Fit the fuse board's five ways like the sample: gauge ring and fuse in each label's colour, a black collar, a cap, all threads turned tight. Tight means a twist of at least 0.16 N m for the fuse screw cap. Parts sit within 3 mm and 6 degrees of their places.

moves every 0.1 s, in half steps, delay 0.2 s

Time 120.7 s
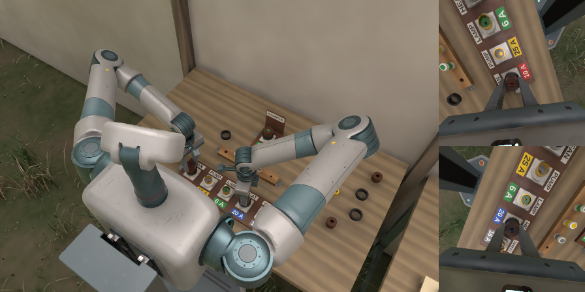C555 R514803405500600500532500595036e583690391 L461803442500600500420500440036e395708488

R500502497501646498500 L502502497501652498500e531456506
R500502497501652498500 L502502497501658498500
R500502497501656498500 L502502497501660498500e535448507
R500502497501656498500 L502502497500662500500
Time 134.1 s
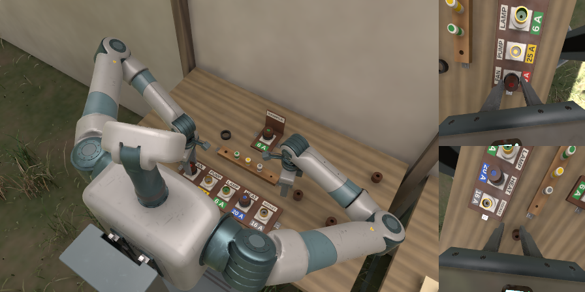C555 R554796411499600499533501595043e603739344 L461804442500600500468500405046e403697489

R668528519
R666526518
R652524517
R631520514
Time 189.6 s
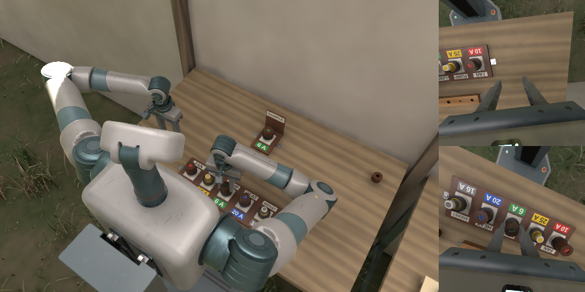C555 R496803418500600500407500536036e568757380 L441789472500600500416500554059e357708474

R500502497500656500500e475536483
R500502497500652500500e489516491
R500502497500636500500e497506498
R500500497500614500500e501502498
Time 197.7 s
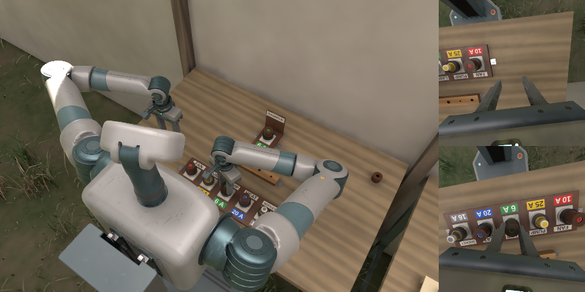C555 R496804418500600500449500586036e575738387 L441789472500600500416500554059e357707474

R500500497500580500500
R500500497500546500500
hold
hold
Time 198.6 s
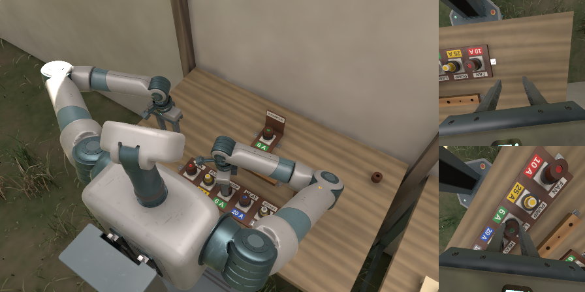C555 R496804418500600500514500599036e572748383 L441789472500600500416500554059e357708474

hold
R502498497500498500500
R502498497500482500500
R501498498500464500500
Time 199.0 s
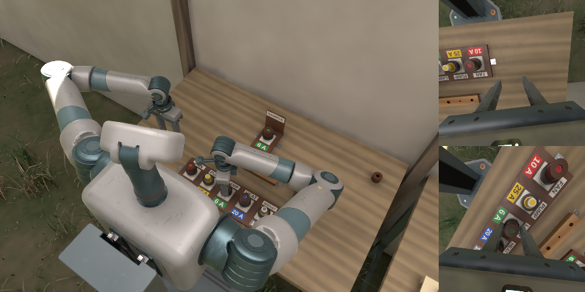C555 R496805418500600500515500599046e572748383 L441789472500600500416500554059e357708474

R500498497500454500500
R500498497500452500500
R500498497500464500500
hold
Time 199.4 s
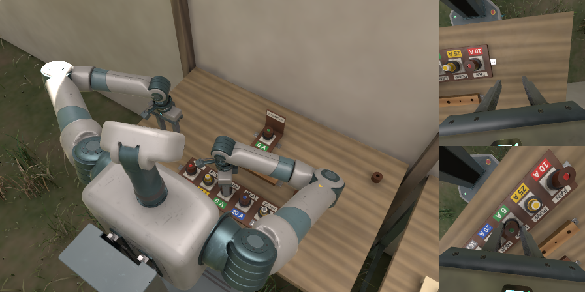C555 R496805418500600500497500600046e573746384 L441789472500600500416500554059e357708474

hold
R500498497500498500460
R500498497500500500460
R500498497500500500464
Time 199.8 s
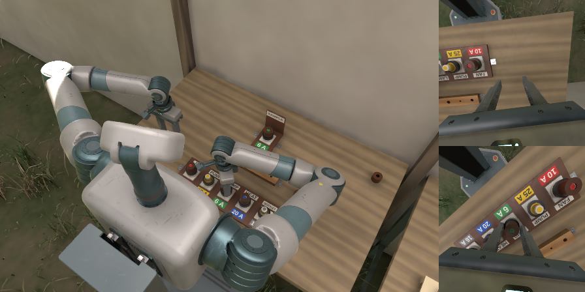C555 R496805418501600500485500599046e573745385 L441789472500600500416500554059e357708474

hold
R500498497502502501500
R500498497502514501500
R500498497500526500500e501506496
R500498497500532500500
R501498498500530500500
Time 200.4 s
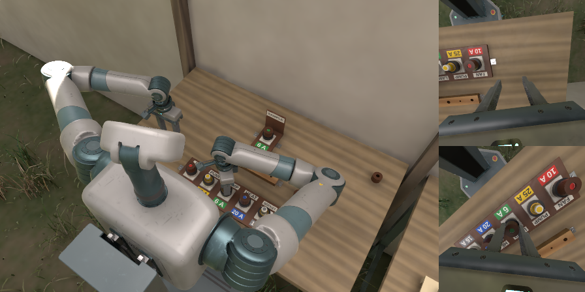C555 R496805418500600500488500599036e573745385 L441789472500600500416500554059e357708474

R502498497500520500500
hold
hold
hold
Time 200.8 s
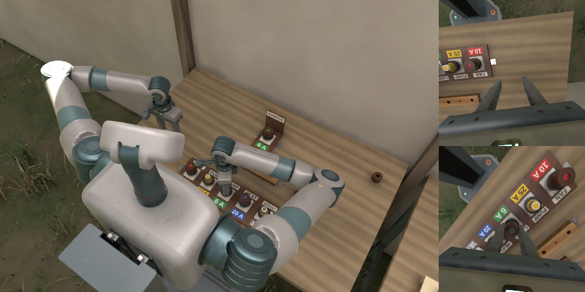C555 R496805418500600500501500600035e573746384 L441789472500600500416500554059e357707474

hold
R502498497500502500514
hold
hold
R500498497
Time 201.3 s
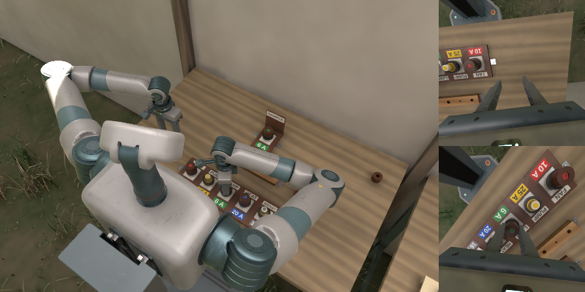C555 R496805418500600500502500600048e573746384 L441789472500600500416500554059e357707474

R498484499500486500500
R498458499500460500500
R508438499500434500500 L513500490500498500500
R526430500500418500500 L536502480500496500500
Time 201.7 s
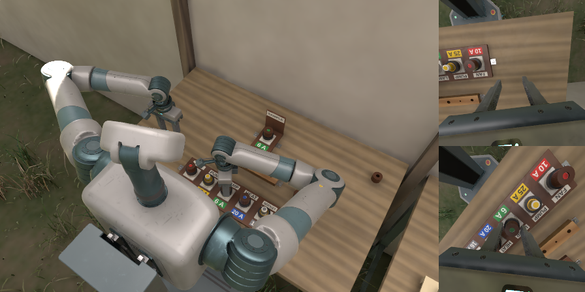C555 R496804418500600500500500600049e573746384 L441789472500600500416500554059e357707474

R558442500500410500506 L571506464500492500496
R602462503500408500500e585420460 L608510447502486501500
R639484507500406500500 L633512434502482501500
R661500509499404502500 L649514426500478500500e670544549
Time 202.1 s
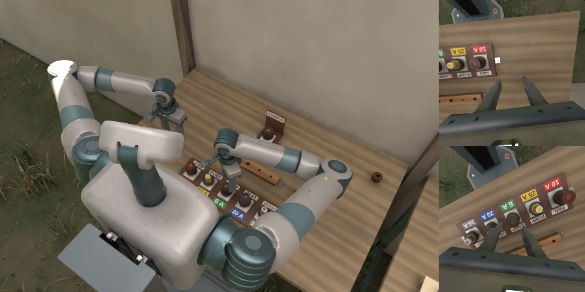C555 R501794418500600500458500591055e577736386 L447790469500600499415500552055e362709477

R669506511499404502500 L654514423501476498500e677540540
R671510509500404500500 L653514422501474498500
R671510512501404498500 L651514420501472498500
R671510512501402498500 L651516420500472500500
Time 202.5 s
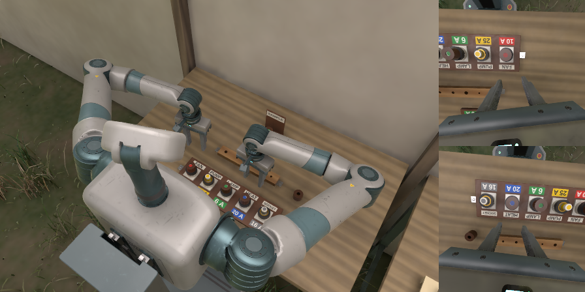C555 R522794420500600500422500563055e593726374 L467792460499600500410500543055e387716485

R674510512500402500500 L653516422500472500500
R674512512500402500500 L656516421500470497500e678538474
R674512512500404500500 L654514423500470497500e671532463
R672512510501406498500 L654514423500470497500e667530453
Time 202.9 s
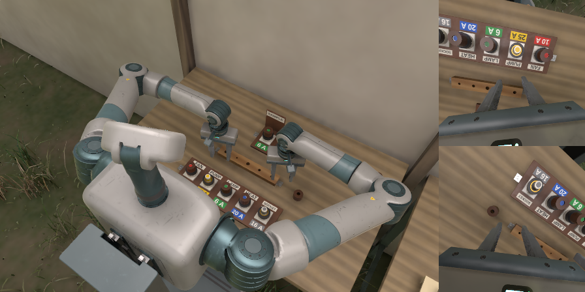C555 R549796422500600500401500516055e604718359 L491795448499600500404499529055e416723486

R672510510501406498500 L652516423501470498500e662528442
R672512510501406498500 L652516423501470498500e657526432
R673510513503408500500 L652516423501470498500e652524423
R671510512503410500500 L652516423500470497500e645520415
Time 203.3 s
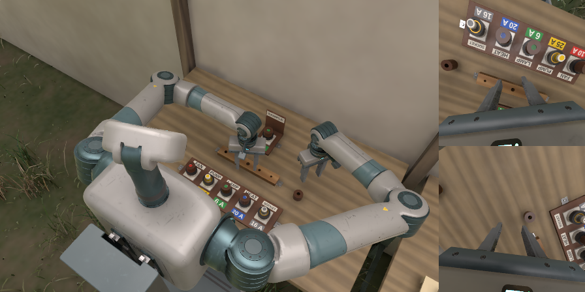C555 R580798424499600499409499459055e609714348 L519798435499600500401499511055e443727479

R671510512501410498500 L652514423500472497500
R670510513502412497500 L650514425500474497500
R669510515502414497500 L641514430500474497500
R668510512502416497500 L624512439501476498500
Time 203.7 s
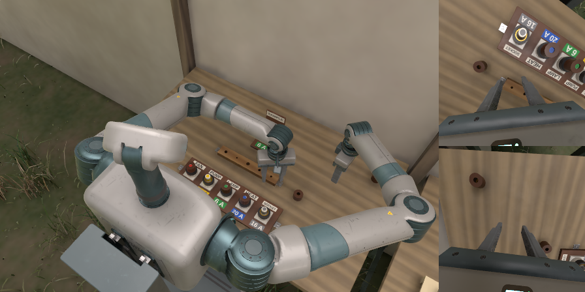C555 R608800426499600499439499421055e611712344 L543801423499600500400499494055e467731467

R658510512501418498500e476508563 L594512454501478498500
R639508510501420498500e470512573 L559516470501482498500
R607508510501426496500 L530518485501486496500
R568512507501432496500 L511516496
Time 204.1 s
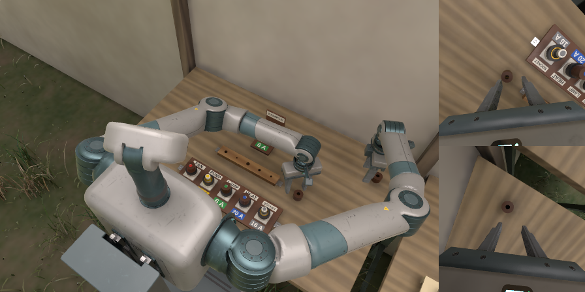C555 R631802428499600500474499403055e609713349 L561803414499600500402499483055e485732451

R532516505501448496500 L501512498
R512516501501466498500
R501512498501484498500 L498502499500500500500
hold
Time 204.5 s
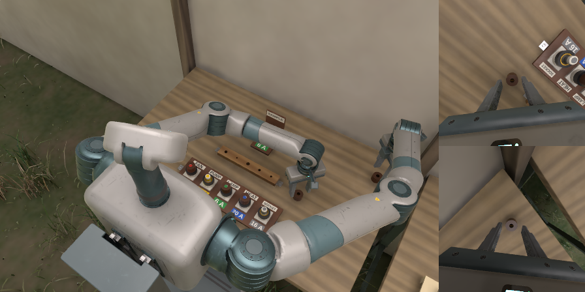C555 R646805430499600500514500401055e606715357 L566806412500600500403500477055e488734447

hold
hold
hold
hold
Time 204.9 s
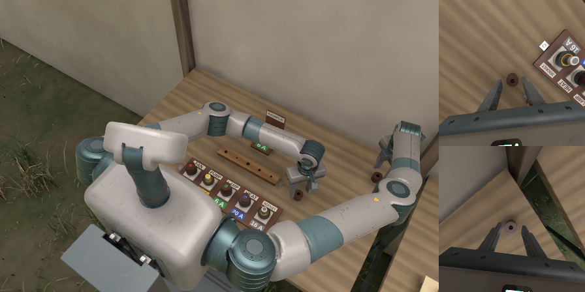C555 R646806430500600500519500402055e605716357 L566806412500600500403500477055e488734447

hold
hold
L496498499
R493496499 L493498502
R492494501
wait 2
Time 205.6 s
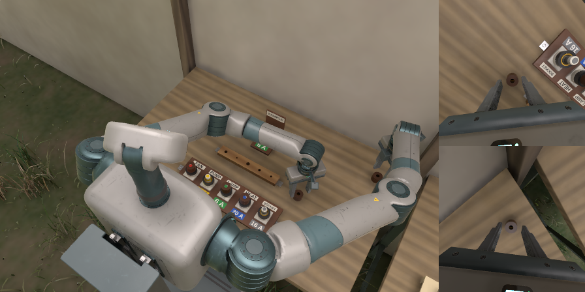C555 R646806430500600500518500402055e605716357 L566806412500600500403500477055e488734447

L496498499
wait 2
R494512498 L497514498
R491528498 L497528498e503510490
R491540498 L497540498e504512488
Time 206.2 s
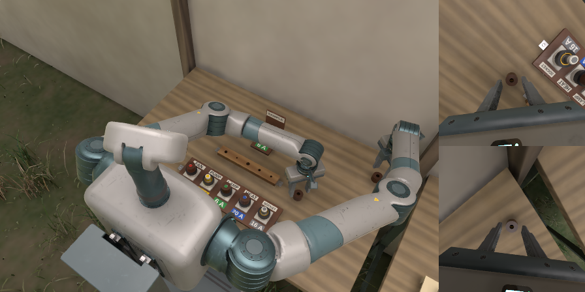C555 R646806430500600500519500402055e605716357 L565806412500600500403500477055e487734447

R493540499 L500540500e499516489
R496530499 L497532500e500516490
R496518499 L497520500
hold
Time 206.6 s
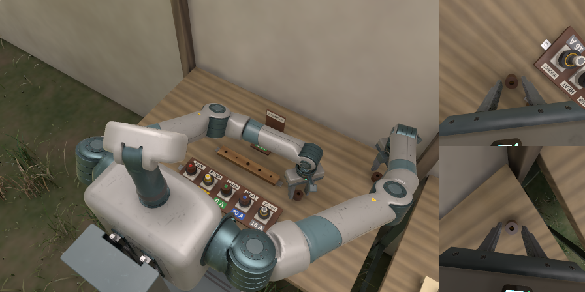C555 R645811430500600500519500402055e604719358 L565811412500600500403500477055e487736446

hold
R497498498
hold
hold
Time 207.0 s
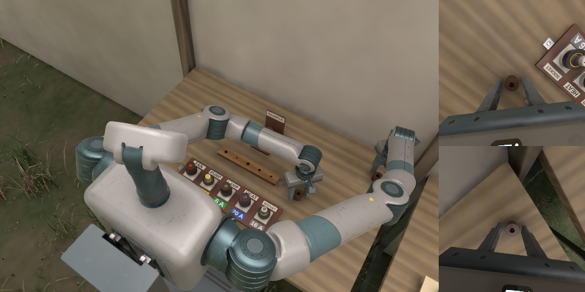C555 R645814430500600500519500402055e603721359 L565814412500600500403500477055e487737445

R496496499500500500460 L498498499500500500460
R496496499500500500460 L497498498500500500460
R496496499500500500460 L496498499500500500460
L496498499500500500490
R491482495500494500500 L492484501500498500490
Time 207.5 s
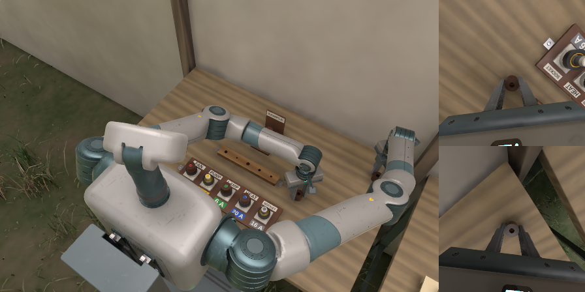C555 R645814430500600500519500402036e603721359 L565814412500600500403500477036e487737445

R485458493500484500500 L486460502500496500490
R463438486500472500500 L467438507500494500500
R430434476500460500500 L435430512500492500500
R401438468500450500500e534478420 L405432517500490500500e438482573
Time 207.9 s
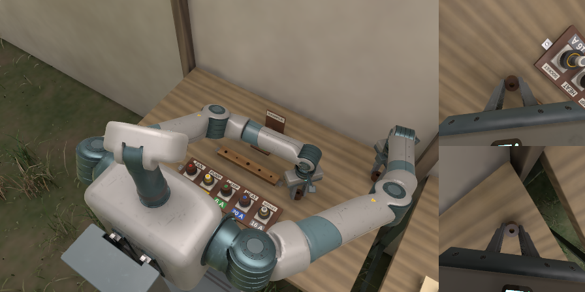C555 R644811430500600500523500403036e604720358 L564811412500600500403500475036e487737446

R372450459500436500500e531484418 L373440525500486500500e415488586
R352462453500426500500e525488423 L353450529500482500500e398494588
R338474447499416502500 L337460533499480502500e384500587
R331478444499410502500 L332464533499478502500
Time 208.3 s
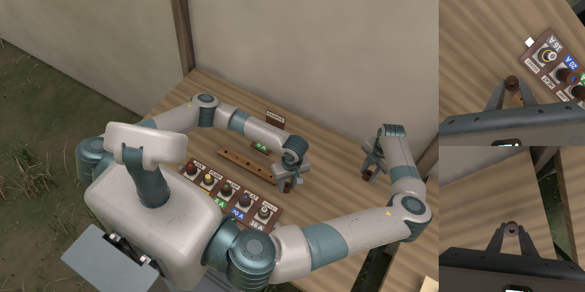C555 R630802425501600500549500413036e610715345 L550801415501600500405501470036e478734457

R329480442498404503500 L329466534500478503500
R329482442499400502500 L327466532500478503500
R329482445499398502500 L329468531500478503500
R329482445499396502500e501484506 L327468532499478504500e357490556
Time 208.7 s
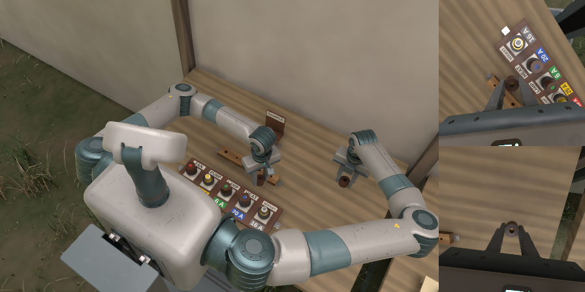C555 R607799418501600501580499441036e613713335 L528796420501600500408501460036e459734470

R329482445499396502500e498480522 L329470534498478503500e351486548
R329482445498396503500 L332474533499478502500e346482542
R328482444496398502500 L348488528499480502500
R331482444497400500500 L373502523500482503500
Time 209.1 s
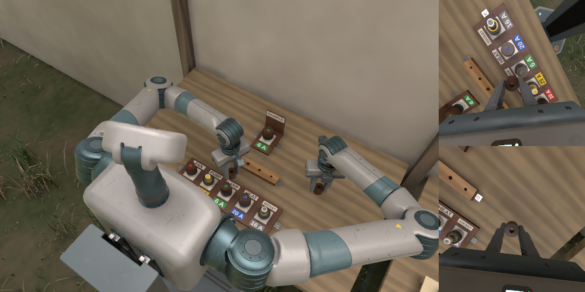C555 R578796409501600501600499499036e614711333 L498790426501600500414501449036e437733479

R331482444499402502500 L415518515500484503500
R335484445499408502500 L451528507500486503500
R351484450499414502500 L479528501
R374488457499420502500 L493522499
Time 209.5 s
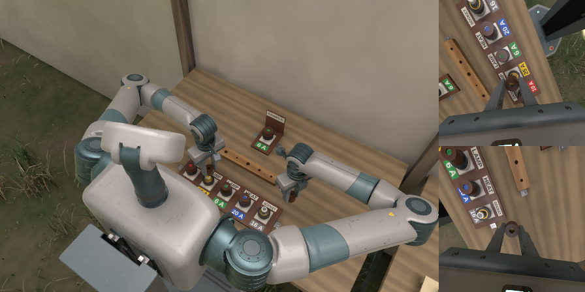C555 R555794401501600501589499545036e612710341 L481790430501600500419501441036e416733483

R409496470499430502500
R442506480499442502500
R471514488499462502500
R488514493
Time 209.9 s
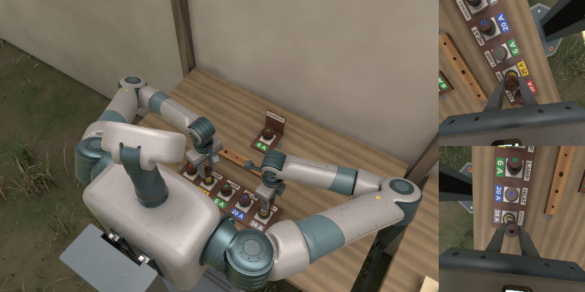C555 R533792394500600500557499582036e607712355 L478795430500600500421500438036e412735482

R497510498
hold
hold
hold
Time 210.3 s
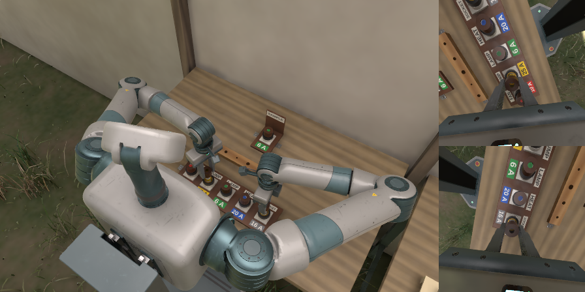C555 R530794393500600500546500589036e606713358 L478795430500600500421500438036e412735482

hold
hold
hold
R501500498 L501500498
hold
hold
L500498497
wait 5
R500502497e498494503 L500500497
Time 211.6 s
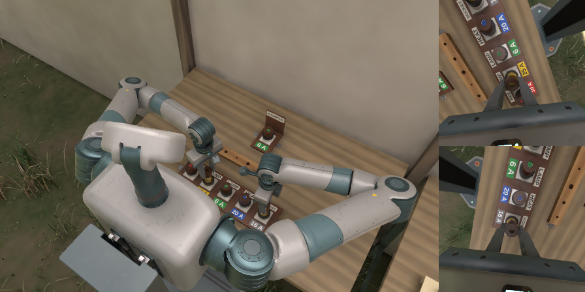C555 R531795393500600500547500589036e606713357 L479795430500600500421500438036e413735482

R500506497 L500504497
R500512497 L500510497
R498518499 L498518499
R498526499e493510505 L498526499
R498530499e492510507 L498532499
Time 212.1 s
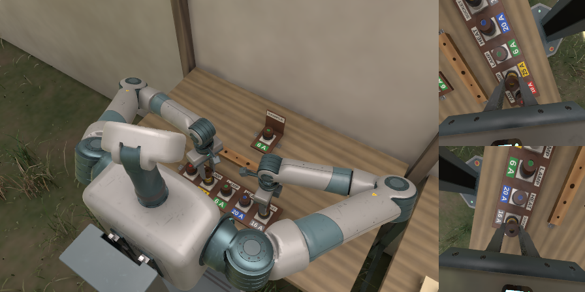C555 R531796393500600500547500589036e606713357 L479796430500600500421500438036e413736482

R498530499e496506505 L500530497
R498524499e496510502 L500524497
R500518497e496506502 L500518497
R500512497e497506500 L498512499
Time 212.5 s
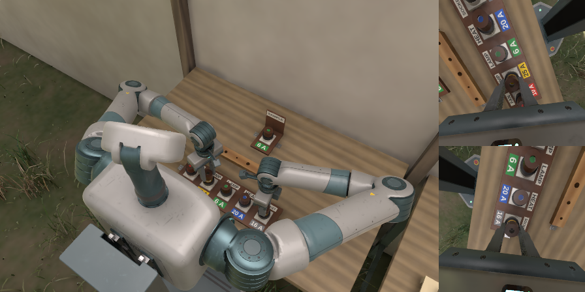C555 R531800393500600500547500589036e605714358 L479800430500600500422500438036e412738481

R498508499 L498508499
hold
hold
R500502497500532500500 L500500497500532500500
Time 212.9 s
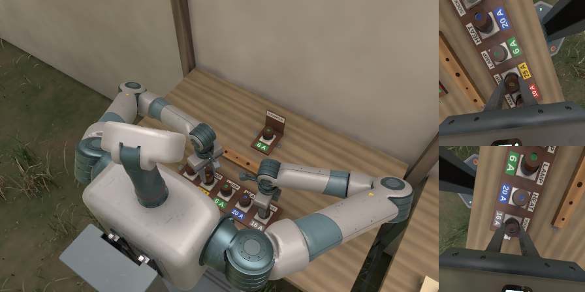C555 R531803393500600500547500589036e605715358 L479803430500600500421500438036e411740480

R500502497500566500500 L500500497500568500500
R500502497500604500500 L500502497500606500500e509462517
R500502497500630500500 L500502497500630500500
R500502497500644500500 L500502497498646499500
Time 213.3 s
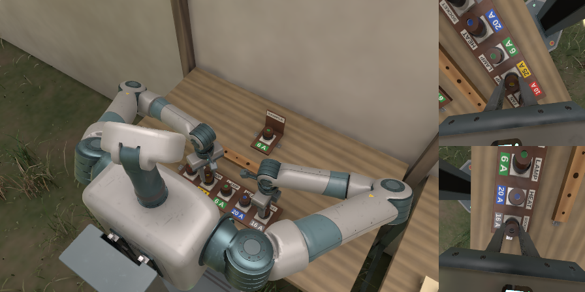C555 R531803393500600500557500582036e605716358 L479803430500600500414500449036e411739480

R500502497500652500500 L500502497500652500500
R500502497500654500500 L500502497500654500500e518450516
R500502497500654500500 L500502497500654500500
R500502497500654500500 L500502497500656500500
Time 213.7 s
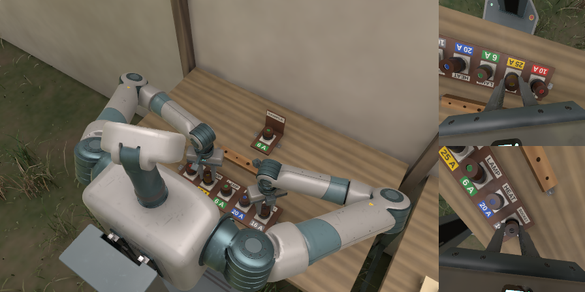C555 R531803393500600500597500524036e605723354 L478803430500600500402500519036e413732483

R500502497500654500500 L500502497498656499500e520446513
R500502497500656500500 L501500496498656499500
R500502497500656500500 L501500496498656499500
R500502497499656502500 L501500496500656500500
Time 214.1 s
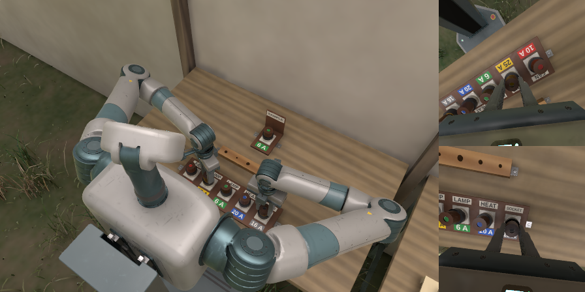C555 R531803393500600500583500444036e604731351 L478803430500600500448500586036e416724486

R500502497499654502500 L501500496500656500500e527448508
R500502497500654500500 L501500496498656499500
R500502497500654500500 L501500496498654499500
R500502497500656500500 L501500496500654500500e532442505
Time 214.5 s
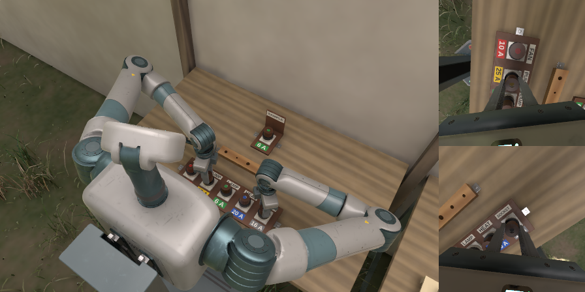C555 R531803393500600500514500401036e602740347 L478803430500600500529500596036e420716487

R500502497500656500500 L501500496500656500500
R500502497500656500500 L501500496500656500500
R500502497500654500500 L502500494500656500500
R500502497500654500500 L502500494500656500500
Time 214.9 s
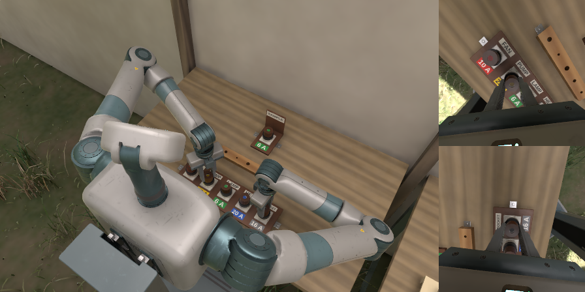C555 R531803393500600500429500430036e598748344 L478803430500600500595500533036e424707488

R500502497502654501500e478540483 L502500494500656500500e542440495
R500502497502656501500e462560478 L499500494498656499500
R500502497500656500500 L499500494498654499500
R500502497500656500500 L499500494500654500500
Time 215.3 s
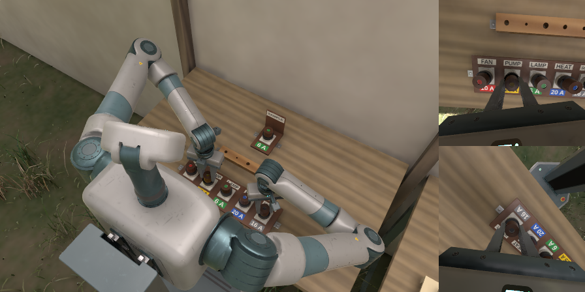C555 R531803393500600500400500505036e594756341 L479803430500600500587500451036e430698488

R500502497500654500500e459554481 L499500494500656500500
R500502497500654500500e474534487 L499500494498656499500
R500502497500654500500e488516493 L499500494498656499500e560432476
R500502497500656500500e495506496 L499500494500654500500
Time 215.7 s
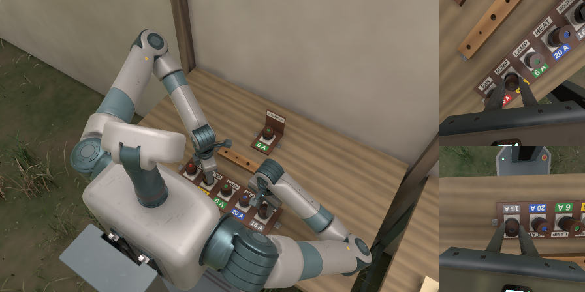C555 R531804393500600500429500571036e587766338 L479803430500600500532500405036e437689486

R498502499500652500500e500502497 L499500494500652500500
R498502499500636500500e501500498 L499500494500636500500
R498502499500614500500e501500498 L499500494500614500500
R498502499500576500500 L501500496500576500500
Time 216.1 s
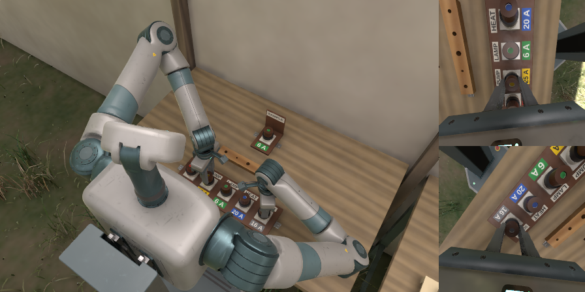C555 R531804393500600500514500599036e585768337 L479804430500600500443500418036e446678482

R498502499500542500500
hold
hold
hold
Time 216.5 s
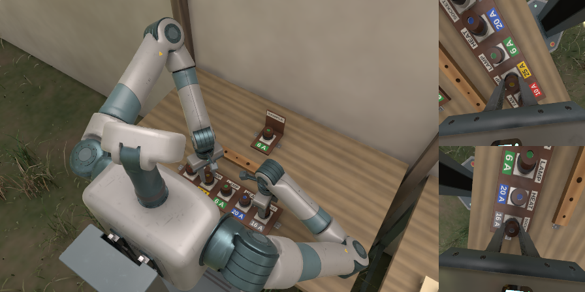C555 R531804393500600500552500586036e585768337 L479804430500600500415500447036e452672478

hold
R498502499500500500510 L501500496500500500510
hold
hold
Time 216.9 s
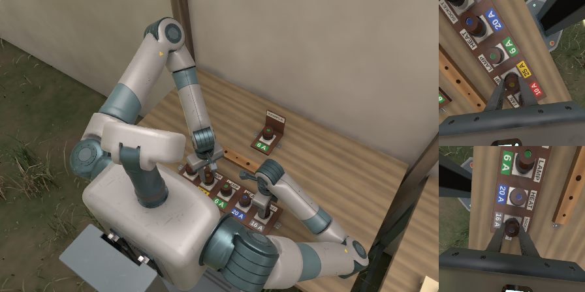C555 R531804393500600500554500584036e585768337 L479804430500600500414500449036e453671478

hold
R498498499500496500500e510490503 L497498498500494500500
R498498499500468500500e534458512 L497498498500468500500
R498498499501434498500e559422526 L498498499500434500500
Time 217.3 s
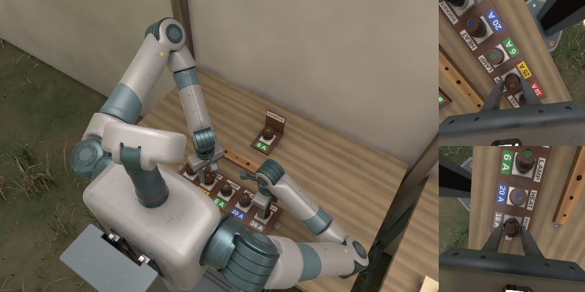C555 R531804393500600500554500584046e585768337 L479804430500600500414500449046e453672478

R501496498501396498500 L498500499500396500500e425576543
R500498497500370500500e556416526 L499500502500370500500e380630559
R497498498499354502500 L496500502500356500500e374646554
R496498499499348502500 L495500503500350500500
